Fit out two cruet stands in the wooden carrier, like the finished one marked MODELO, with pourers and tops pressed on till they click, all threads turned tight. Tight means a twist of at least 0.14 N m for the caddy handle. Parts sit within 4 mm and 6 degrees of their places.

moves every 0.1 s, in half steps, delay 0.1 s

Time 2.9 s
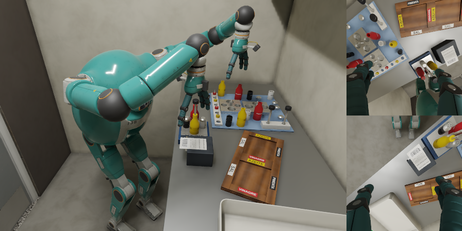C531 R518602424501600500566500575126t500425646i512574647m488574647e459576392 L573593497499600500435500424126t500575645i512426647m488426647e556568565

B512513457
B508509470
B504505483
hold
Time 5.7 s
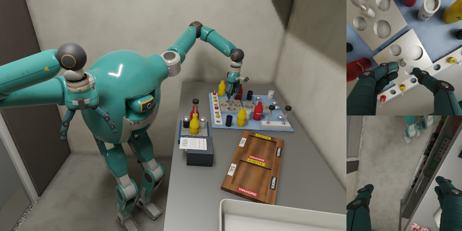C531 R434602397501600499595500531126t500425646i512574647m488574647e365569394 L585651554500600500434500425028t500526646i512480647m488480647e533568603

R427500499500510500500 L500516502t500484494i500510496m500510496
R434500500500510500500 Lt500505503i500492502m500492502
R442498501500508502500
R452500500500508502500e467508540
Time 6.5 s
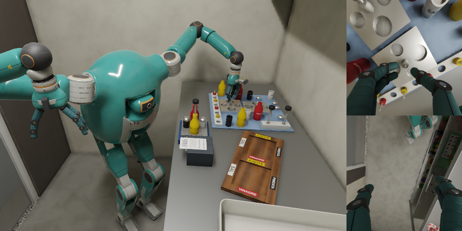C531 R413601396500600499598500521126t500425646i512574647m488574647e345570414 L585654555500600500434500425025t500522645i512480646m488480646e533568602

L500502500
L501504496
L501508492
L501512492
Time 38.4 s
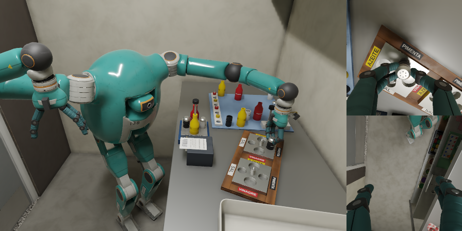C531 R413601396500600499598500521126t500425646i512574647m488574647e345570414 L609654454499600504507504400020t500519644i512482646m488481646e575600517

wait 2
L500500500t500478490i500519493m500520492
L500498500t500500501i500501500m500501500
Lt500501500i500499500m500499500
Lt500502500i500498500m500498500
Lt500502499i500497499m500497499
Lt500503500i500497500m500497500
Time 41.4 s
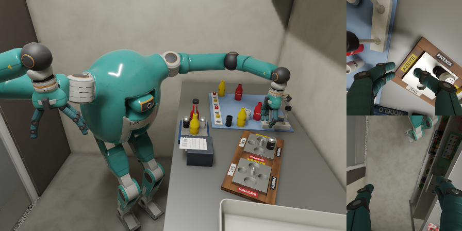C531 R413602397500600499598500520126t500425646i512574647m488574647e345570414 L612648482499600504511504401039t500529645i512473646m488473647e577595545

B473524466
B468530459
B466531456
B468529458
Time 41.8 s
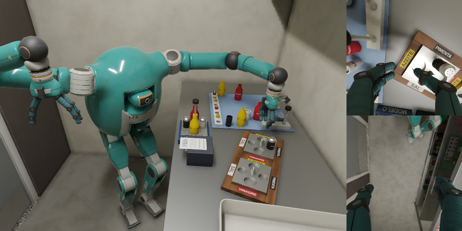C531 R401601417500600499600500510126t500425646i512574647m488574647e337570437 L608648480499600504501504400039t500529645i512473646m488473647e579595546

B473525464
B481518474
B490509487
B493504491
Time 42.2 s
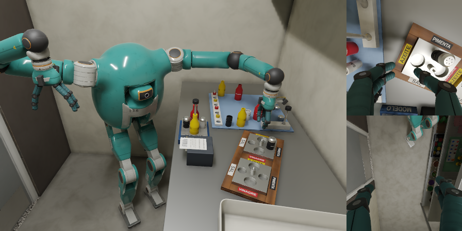C531 R393601436500600499600500500126t500425646i512574647m488574647e330570465 L605648479500600504491504400039t500529645i512473646m488473647e583595547

B485508483
B471516468
B459524456
B454527451
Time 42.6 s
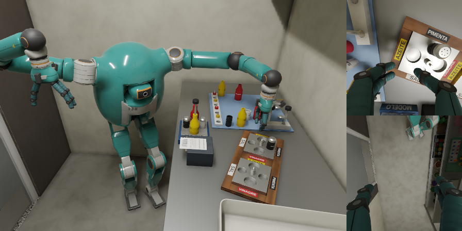C531 R385602447500600500600500493126t500425646i512574647m488574647e326570479 L600649476500600504484504401039t500529645i512473646m488473647e583595547

B456526453
B465520462
B478513476
B492505491
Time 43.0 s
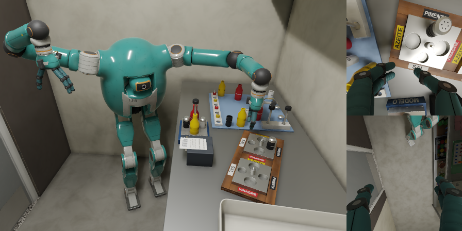C531 R374601477500600499598500481126t500425646i512574647m488574647e319570516 L591648478500600504472504404039t500529645i512473646m488473647e583595549

hold
hold
hold
L500498504
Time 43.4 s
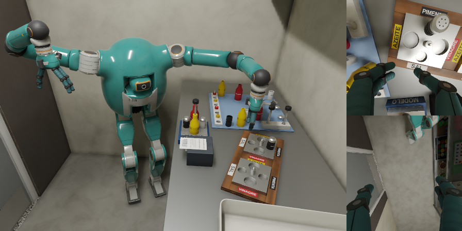C531 R374602477500600499598500480126t500425646i512574647m488574647e318570521 L591648476501600504471504404039t500529645i512473646m488473647e583595549

hold
hold
hold
hold
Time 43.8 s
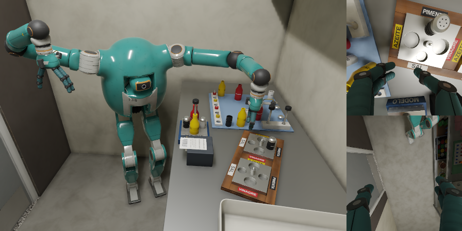C531 R374601477500600499598500480126t500425646i512574647m488574647e318570520 L591648477500600504471504404039t500529645i512473646m488473647e583595549

L503482506500498500500
L508466513500496500500
L516458532500490500500
L527460555500482500500
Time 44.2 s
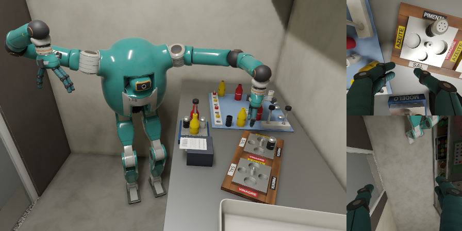C531 R374601477500600499598500480126t500425646i512574647m488574647e318570521 L592644479501600504473504404039t500529645i512473646m488473647e583593550

L540470580498474500500
L550482595498468500500
L555492604498466500500
L558500608500464500500
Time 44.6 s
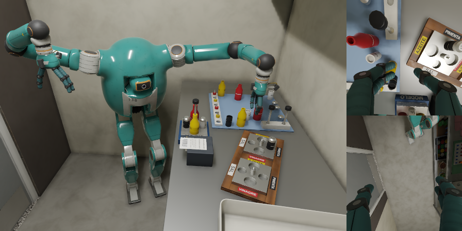C531 R374601477500600499598500480126t500425646i512574647m488574647e318570521 L601638497500600503494503400039t500529645i512473646m488473647e586587566

L562502607500464500500
L565502605498464500500
L571504602498462500500
L574504598500462500500
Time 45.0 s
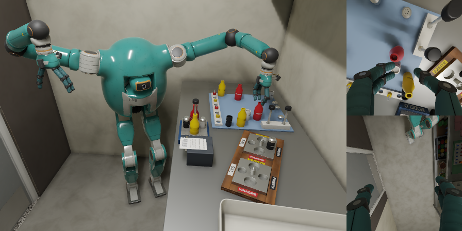C531 R374601477500600499598500480126t500425646i512574647m488574647e318570521 L614638520500600502521502402039t500529645i512473646m488473647e583575585

L578504593500464500500
L582504591500464500500
L586506590498464500500
L587508586498464500500
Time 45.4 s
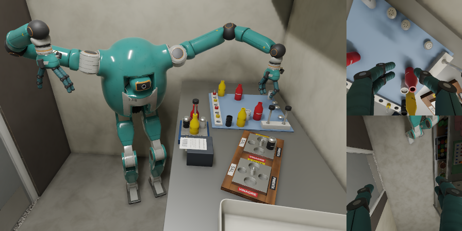C531 R374601477500600499598500480126t500425646i512574647m488574647e318570521 L631639541499600501547501412039t500529645i512473646m488473647e579568591

L589516582500464498500
L584528576500466498500
L573542566500472498500
L559556551502478498500
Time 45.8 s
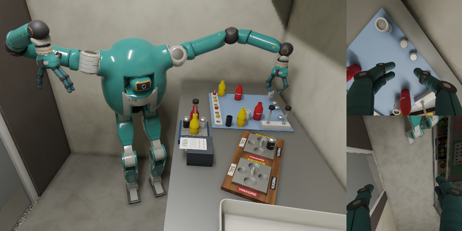C531 R374601477500600499598500480126t500425646i512574647m488574647e318570521 L649644558499600499568500427039t500529645i512473646m488473647e581573589

L538564534502486500500
L520562518500492500500
L509548509500496498500
L504532501
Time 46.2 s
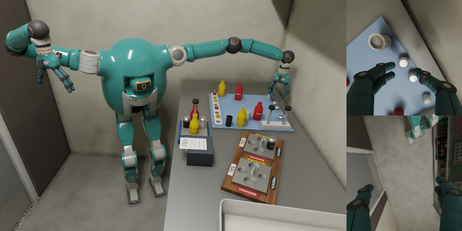C531 R374601477500600499598500480126t500425646i512574647m488574647e318570521 L656657565499600500575500434039t500529645i512473646m488473647e585585584

L500516500
L500508498
L500502500
hold
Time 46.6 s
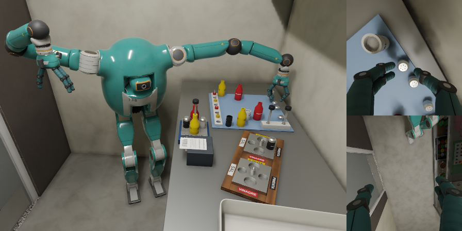C531 R374601477500600499598500480126t500425646i512574647m488574647e318570521 L657660565500600500575500434039t500529645i512473646m488473647e586587584

hold
L500510500
L500522500
L498528500
L500526500
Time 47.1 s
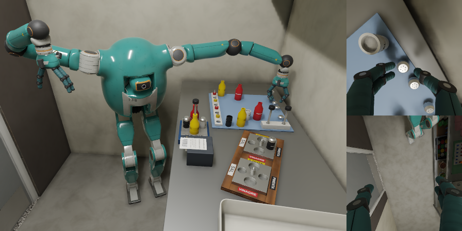C531 R374601477500600499598500480126t500425646i512574647m488574647e318570521 L657662565500600500575500434039t500529645i512473646m488473647e586588583

L500520500
L500516500t500496500i500503500m500504500
L500510500i500504500m500505500
Lt500496500m500505500
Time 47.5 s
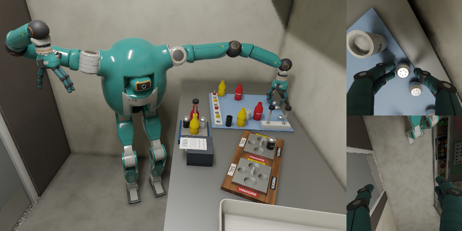C531 R374601477500600499598500480126t500425646i512574647m488574647e318570521 L657667565500600500575500434038t500528645i512474646m488473647e586590583

Lt500496500i500504500m500505500
L500500500t500496500i500504500m500505500
Lt500496500i500504500m500505500
Lt500501500i500504500m500501500
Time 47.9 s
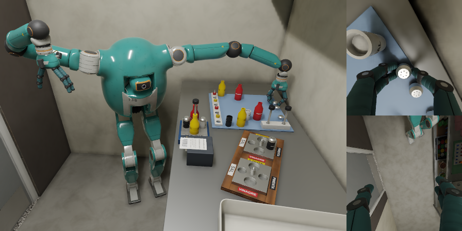C531 R374601477500600499598500480126t500425646i512574647m488574647e318570521 L657667565500600500575500434027t500523645i512478646m488479647e586591583

Lt500499500i500500501m500501500
Lt500494498i500503499m500505498
L500498500t500488496i500506498m500508497
L500484502t500488496i500507497m500509497
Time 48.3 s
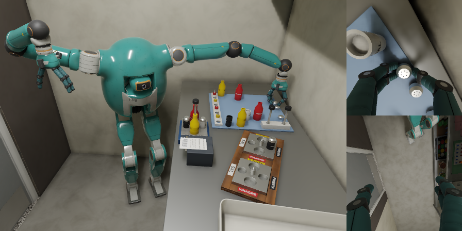C531 R374601477500600499598500480126t500425646i512574647m488574647e318570521 L656667565500600500575500434026t500523645i512480647m488480647e586591583

L500466504i500508497
L499448510m500509497
L498438520t500489496
L497438541
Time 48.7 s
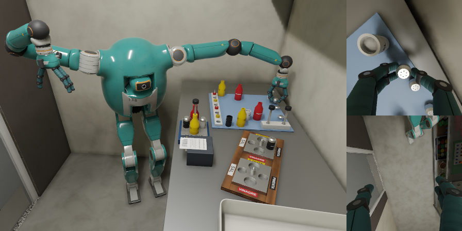C531 R374601477500600499598500480126t500425646i512574647m488574647e318570521 L656661566500600500575500434024t500521645i512480646m488481646e585587584

L495446559t500488496m500510497
L494462563i500509497
L495478555
L497496539
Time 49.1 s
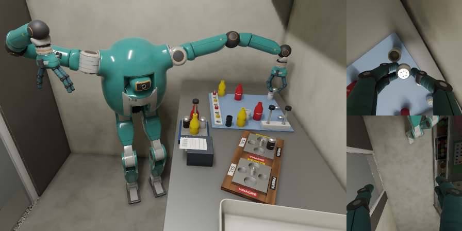C531 R374601477500600499598500480126t500425646i512574647m488574647e318570521 L656650577500600500575500434023t500521645i512480646m488481646e583577589

L499508522
L499510510
L500506504
hold
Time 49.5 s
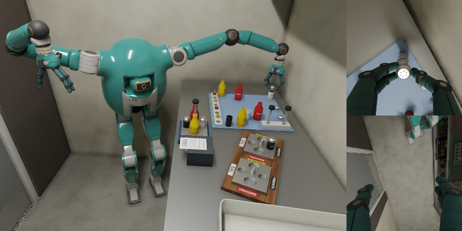C531 R374601477500600499598500480126t500425646i512574647m488574647e318570521 L655650583500600500575500434023t500521645i512480646m488481646e582576590

hold
hold
L502506504502500502500
L503512506
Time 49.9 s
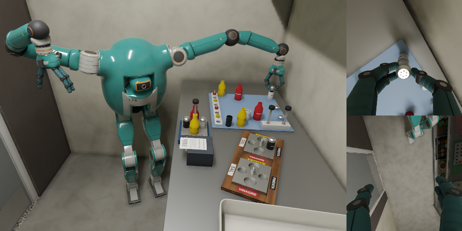C531 R374601477500600499598500480126t500425646i512574647m488574647e318570521 L655650583500600500575500434023t500521645i512480646m488481646e582576590

L503514506
L502512504
L500510502
L500510500
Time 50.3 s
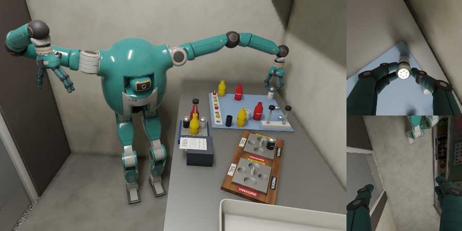C531 R374601477500600499598500480126t500425646i512574647m488574647e318570521 L656653584499600501575501434023t500521645i512480646m488481646e583579590

L500508500
L500508500
L500506500
hold
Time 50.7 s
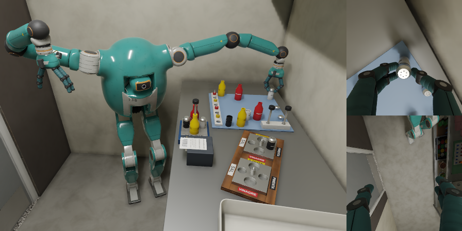C531 R374601477500600499598500480126t500425646i512574647m488574647e318570521 L656655584499600501575501434023t500521645i512480646m488481646e583579590

hold
L500506500t500484494i500512496m500513496
L500512500t500470485i500523490m500524490
L500516500t500459474i500533483m500534483
L500520500500500502500t500459473i500534483m500534482
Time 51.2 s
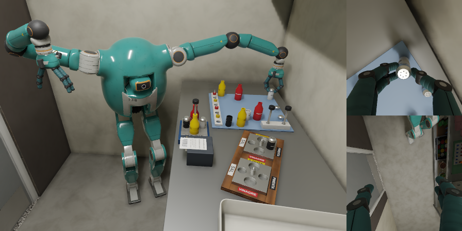C531 R374601477500600499598500480126t500425646i512574647m488574647e318570521 L656655584500600501575501434022t500520644i512481645m488482646e583580590

L500524500
L500530498t500460474
L500534498i500533484
L500538500
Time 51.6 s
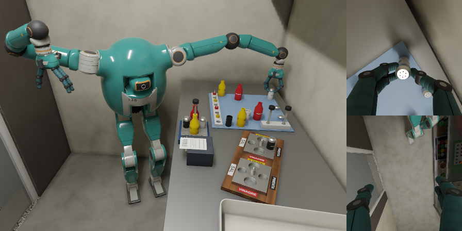C531 R373602477500600499598500480126t500425646i512574647m488574647e318570521 L656656584500600501575501434020t500519643i512481645m488482645e584581589

hold
hold
L500516500
L500494500
L500476500
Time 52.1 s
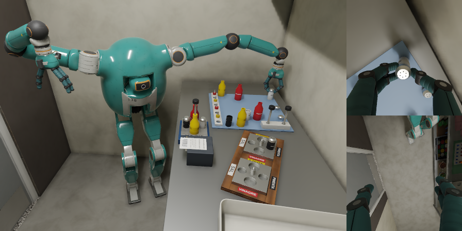C531 R373602477500600499598500480126t500425646i512574647m488574647e318570521 L656656584499600501575501434020t500519643i512481645m488482645e584581589

L498456498
L495436495
L491424489
L481416476500502500500
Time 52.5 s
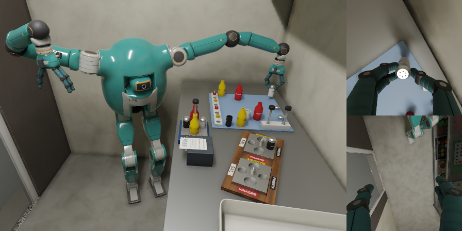C531 R374601477500600499598500480126t500425646i512574647m488574647e319570521 L655648583499600501575501434021t500519643i512481646m488482646e582577590

L469418459500504500500
L454430439500506500500
L442450422500508500500
L432470410500510500500
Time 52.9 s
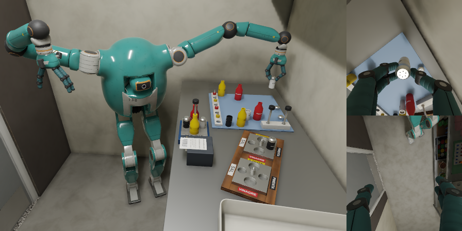C531 R374601477500600499598500480126t500425646i512574647m488574647e318570520 L649631575499600501573501432021t500519643i512481646m488482646e577564592

L430486402500510500500e479466507
L427496400500510500500
L429500398498510500500
L429500398498510502500
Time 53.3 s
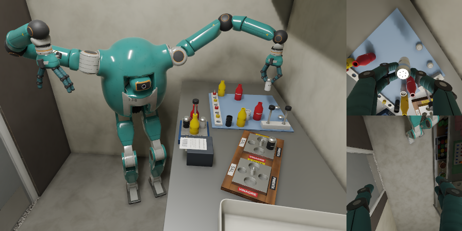C531 R374601477500600499598500480126t500425646i512574647m488574647e318570521 L634627554500600501568501427021t500519643i512481646m488482646e572556593

L431502396500510502500
L437502395500510500500
L441502396498510500500e543572477
L450500405498510502500
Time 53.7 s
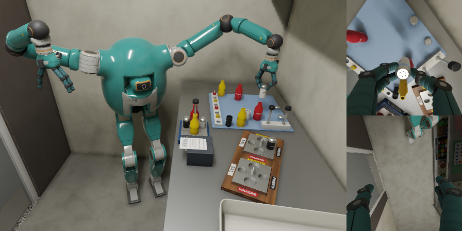C531 R374601477500600499598500480126t500425646i512574647m488574647e318570521 L620627531500600502562502422021t500519643i512481646m488482646e575558589

L459500412498508502500e555630453
L463500414498506500500
L457498396498508498500
L452502387500508500500e506562384
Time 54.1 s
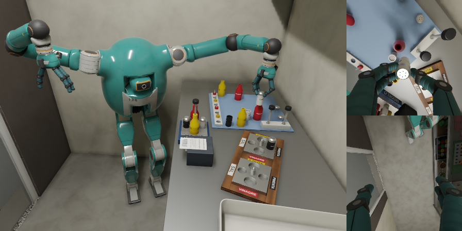C531 R374601477500600499598500480126t500425646i512574647m488574647e318570521 L610627511499600501557501418021t500519643i512481646m488482646e585583580

L451502381500510500500e492524384
L453502383500512500500e481496394
L456510385500510500500e473490393
L460520390498510500500
